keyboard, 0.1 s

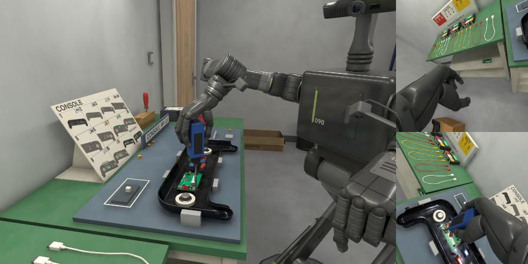R -3 240 625, 0 100 1, -94 1 -34, 36, tips 15 21 124, 20 71 126, 4 72 125, -13 72 119, -28 68 109. L 239 261 281, 0 100 0, 91 0 41, 24, tips 15 -20 125, 15 -74 126, 6 -44 74, -10 -40 66, -21 -39 59. Base. Camera 428, 0 32 95, 100 -1 0

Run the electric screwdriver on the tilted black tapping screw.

R> x15
